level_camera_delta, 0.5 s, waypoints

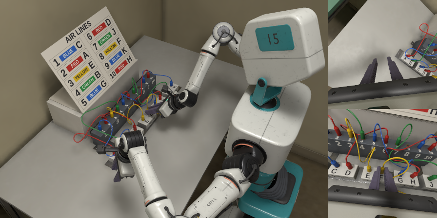R -61 1115 1058, -65 67 36, 49 0 87, 13. L -166 1017 650, -30 94 17, -24 -25 94, 36. Base. Camera 1173, 1 72 69, 100 -1 0

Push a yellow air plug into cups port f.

R500498500500500500514 L500499500500500500500 B500500500
